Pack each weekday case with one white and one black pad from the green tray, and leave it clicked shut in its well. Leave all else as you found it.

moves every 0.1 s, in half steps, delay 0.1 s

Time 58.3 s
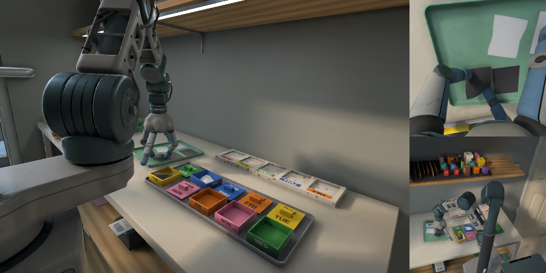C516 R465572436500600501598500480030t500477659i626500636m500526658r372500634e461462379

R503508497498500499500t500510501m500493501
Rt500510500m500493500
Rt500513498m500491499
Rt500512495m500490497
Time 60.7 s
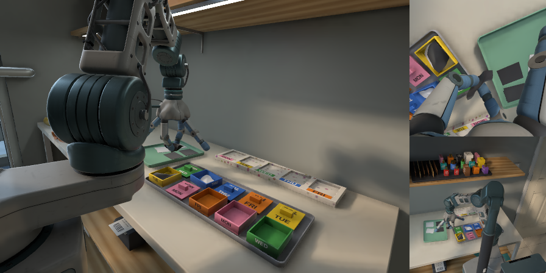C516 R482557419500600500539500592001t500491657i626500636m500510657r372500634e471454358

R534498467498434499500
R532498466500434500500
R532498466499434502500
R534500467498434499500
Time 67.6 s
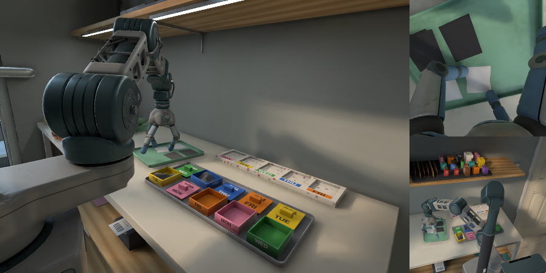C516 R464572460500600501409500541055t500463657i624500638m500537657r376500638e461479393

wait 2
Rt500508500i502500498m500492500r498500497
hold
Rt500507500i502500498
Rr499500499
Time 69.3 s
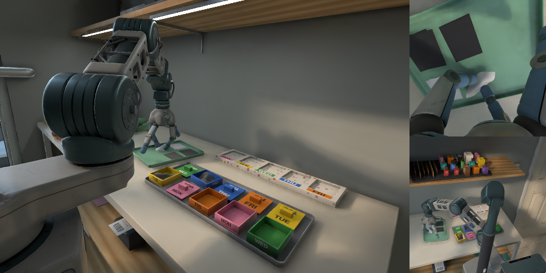C516 R463572460500600501409500541007t500491657i626500636m500517657r375500637e461479393

Rm500492500
Rm500492499
hold
hold
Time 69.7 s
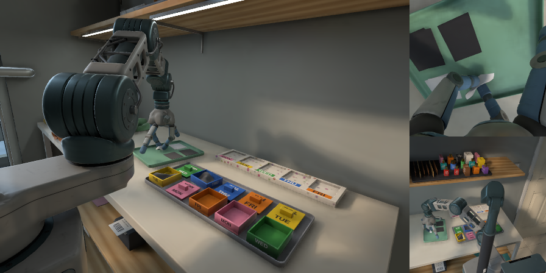C516 R463572460500600501409500541000t500492657i626500636m500511657r375500637e461479393

hold
R504472495498506499500e506496489
R509440486498510499500e508476475
R522430457500520500500
R535442425500528500500
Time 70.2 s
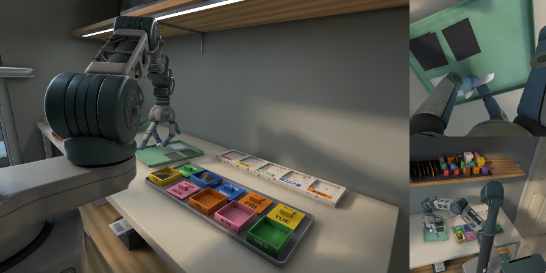C516 R465564458500600500411500546000t500491657i626500636m500511658r375500637e463473388

R546466404499532502500
R551484395499534502500
R552496391497534501500
R550496390498534499500
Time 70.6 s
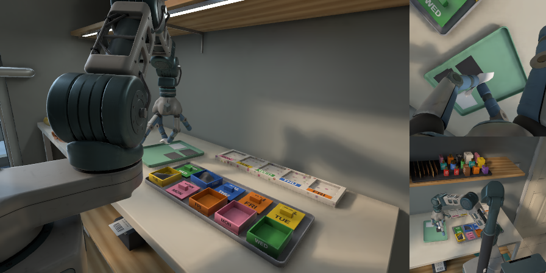C516 R476558435500600501427499568000t500491657i626500636m500511658r375500637e470461370

R550496390498534499500
R550496390497534501500
R552496391497534501500
R552496391497534501500
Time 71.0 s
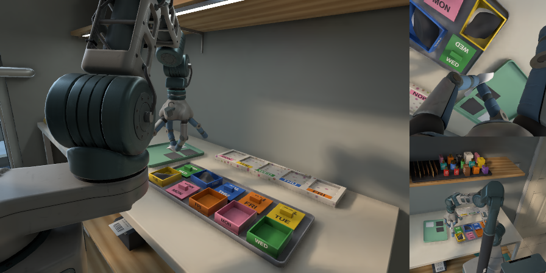C516 R485557415500600501443500582000t500491657i626500636m500511658r375500637e475454351

R552496391500534500500
R552498391500534500500
R552500393497532501500
R552504393497532501500
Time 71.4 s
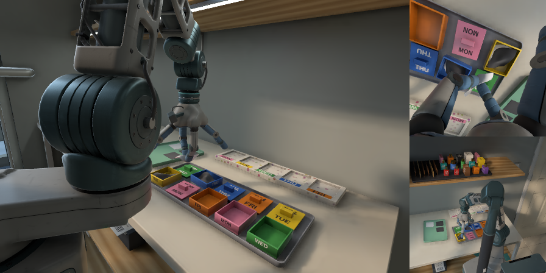C516 R498557389500600501468499595000t500491657i626500636m500511658r375500637e478449333

R549514396498534499500
R545520399498532499500
R539524418498526499500
R531524438500520500500
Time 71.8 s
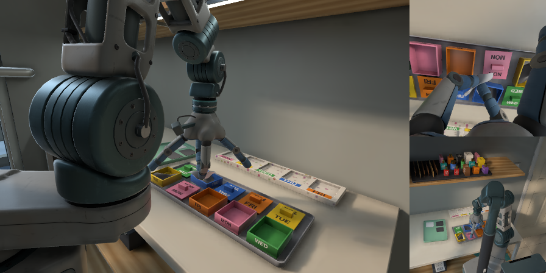C516 R506560370500600500489500599000t500491657i626500636m500511658r375500637e479448321

R515516467500512500500
R506504489
R500500500
hold
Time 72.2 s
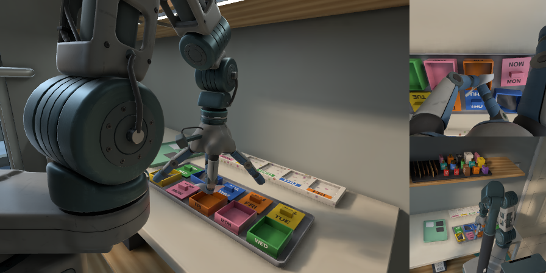C516 R509562364500600501496499600000t500491657i626500636m500511658r375500637e480448319

R500504500
R499518502
R497532501498500499500
R500536500
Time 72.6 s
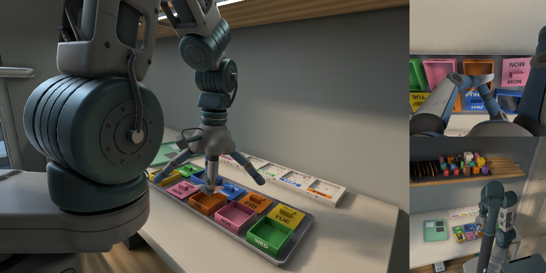C516 R509565364500600500496500600000t500491657i626500636m500511658r375500637e482449322

R500532500
R500520500
hold
hold
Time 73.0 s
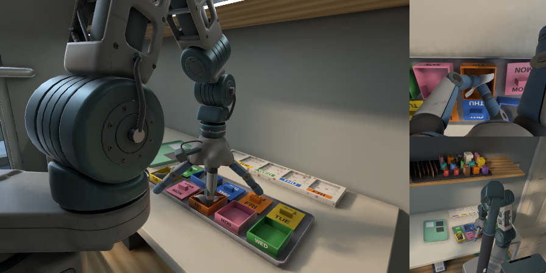C516 R509571364500600499496501600000t500491657i626500636m500511658r375500637e484450325

hold
Rt500488500m500507500
hold
Rt500489501m500507500
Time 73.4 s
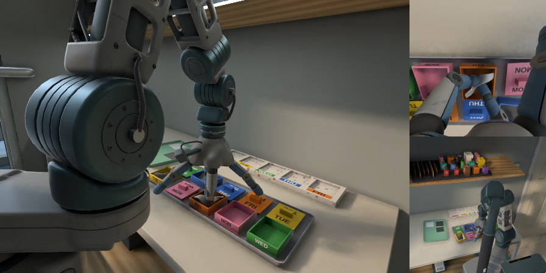C516 R509570364500600500496500600013t500483657i626500636m500515658r375500637e484450325

Rm500507500
Rm500508500
Rm500506500
hold
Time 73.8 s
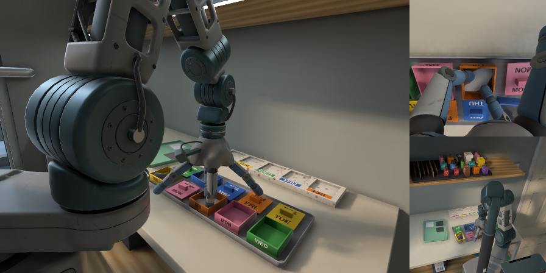C516 R509570364500600500496500600025t500478658i626500636m500522658r375500637e484450325

hold
hold
R498470506500494500500t500499500i498500502m500499500r501500502
R493442516500488500500
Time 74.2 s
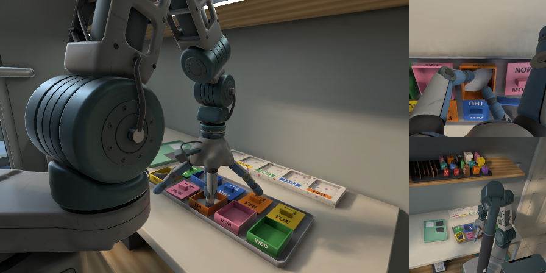C516 R509566365500600500493500600027t500478658i625500637m500524658r375500637e483449324

R481438546500474500500
R471456581499460502500
R464476604499452502500
R460490609500452500500
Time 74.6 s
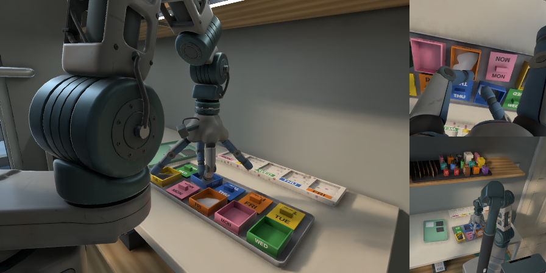C516 R503558382500600500465500594027t500477658i624500638m500523658r376500638e479449328

R460494609500452500500
R460496609500452500500e498522577
R460498609500452500500
R461498607502452501500
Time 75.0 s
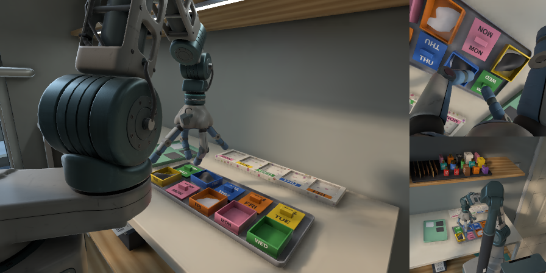C516 R495558402500600499438501578027t500477658i624500638m500523658r376500638e478453344

R460496609502452501500
R460496609500452500500
R460500609503452499500
R460504609503454499500
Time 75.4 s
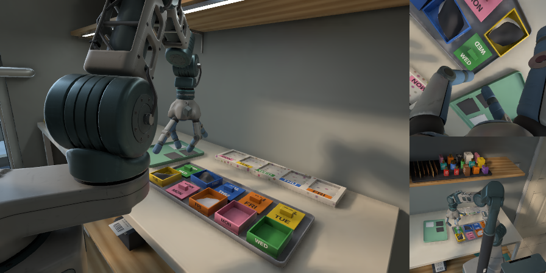C516 R486557428500600499412500547027t500477658i624500638m500523658r376500638e475459362

R463510606502454501500
R465518600502456501500
R471522583503464499500
R478520560503472499500
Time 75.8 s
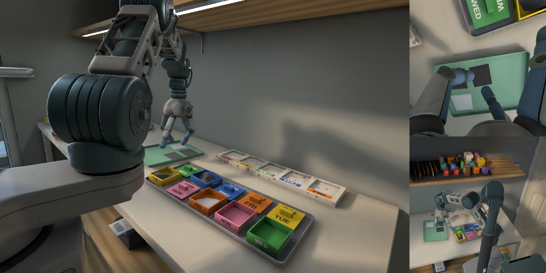C516 R479561447500600499402500520027t500477658i624500638m500523658r376500638e471469380

R489512532502484501500
hold
hold
hold
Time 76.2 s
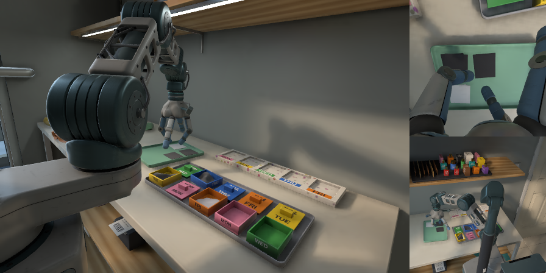C516 R478562450500600499401500515027t500477658i624500638m500523658r376500638e470472383

R497514489t500494500m500505500
R497530476501500498500t500486500m500514500
R497538472
R498538474
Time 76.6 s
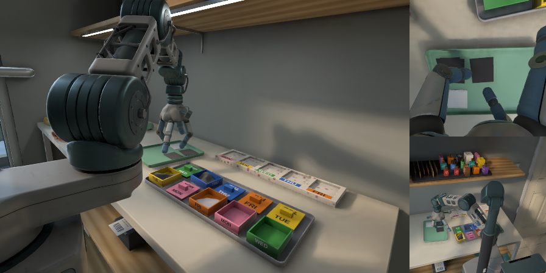C516 R477568446500600500401500515051t500465658i624500638m500535658r376500638e470471381

R497534484
R499526491
R499514497
R501506498
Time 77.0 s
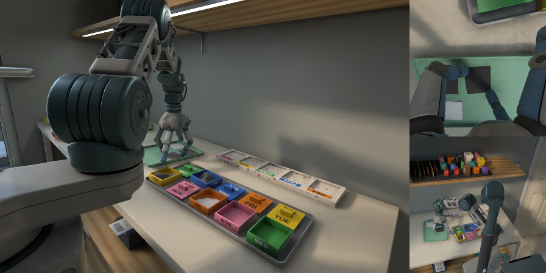C516 R477572444500600500401500515054t500463658i624500638m500537657r376500638e470472381

hold
hold
Rt500508500i502500498m500492500r496500495
hold
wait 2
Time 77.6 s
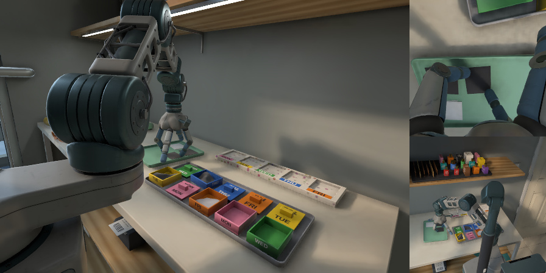C516 R477572444500600500401500515041t500470658i626500636m500531657r373500635e470472381

hold
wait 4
Rt500510502m500493501
hold
Rt500512501m500493501
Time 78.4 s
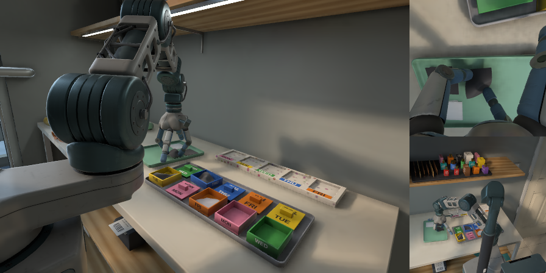C516 R478572444501600500401501515027t500479659i626500636m500524658r372500634e470472381

Rt500511501m500493501
Rt500510500m500493500
Rt500515496m500493500
Rt500510495m500491498
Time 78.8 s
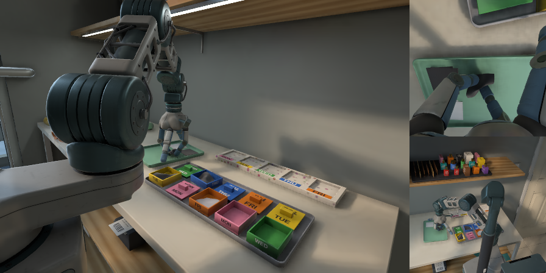C516 R477572444501600500401501515000t500496657i626500636m500515658r372500634e470472381

Rt500501498m500491498
Rt500497499
hold
hold
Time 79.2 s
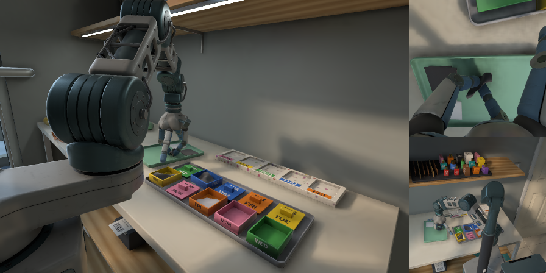C516 R477572444500600500401500515000t500491657i626500636m500510657r372500634e470472381

hold
R504472495500508500500t500501500m500497499
R507438484500518500500
R520428452500532500500
R534444416498546499500
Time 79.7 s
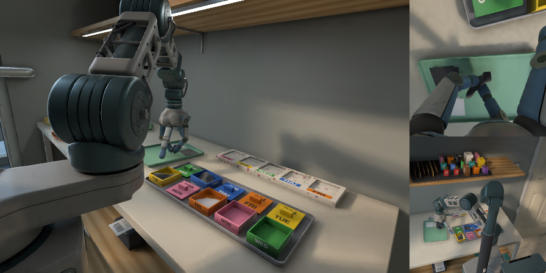C516 R478564442500600501403500524000t500491657i626500636m500511657r372500634e471466375

R543466394500554500500
R546484385500554500500
R547494381497554501500e527468406
R547496381497554501500
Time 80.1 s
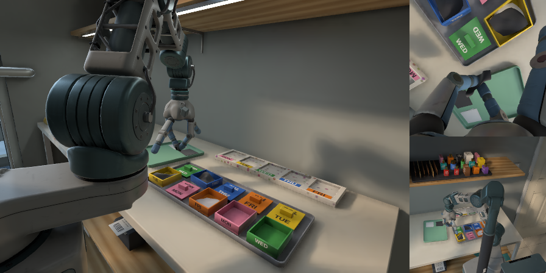C516 R487558419501600501419500558000t500491657i626500636m500510657r372500634e476456355

R547496381499554502500
R547496383499554502500
R547498383497554501500
R547502383498554499500
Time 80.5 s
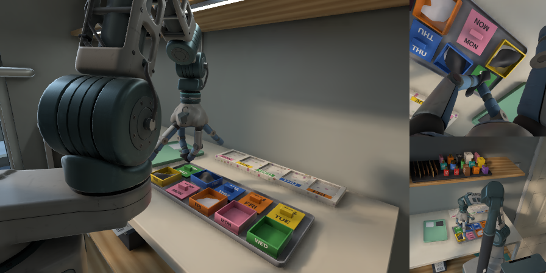C516 R498557391500600501453499588000t500491657i626500636m500510657r372500634e479451334

R545510386498554499500
R543520392498552499500
R537526411499544502500
R526524433499532502500
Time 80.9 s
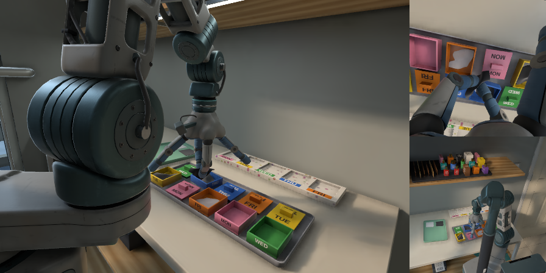C516 R506560371501600500485500599000t500491657i626500636m500510657r372500634e480449321

R514514463498518499500
R504506487
hold
hold
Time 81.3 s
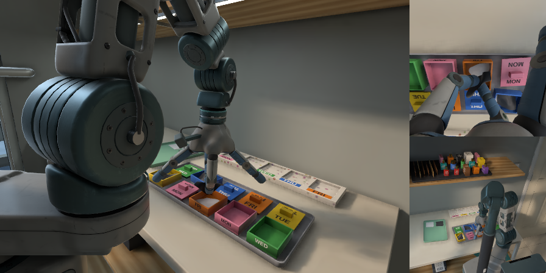C516 R509563364500600500496500600000t500491657i626500636m500510657r372500634e480449319

R500516500
R500534500
R502538501
R500532500
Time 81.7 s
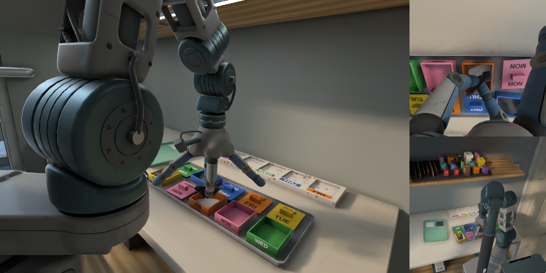C516 R509568364500600500496501600000t500491657i626500636m500510657r372500634e482450323

R500518500502498501500
R500506500
R500500500500500500500
R500500500
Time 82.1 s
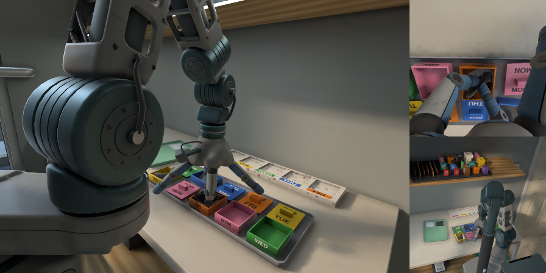C516 R509570364500600500495500600000t500491657i626500636m500510657r372500634e484450324

Rt500491499m500507500
Rt500490499
Rt500488500m500507500
Rt500491501m500507500
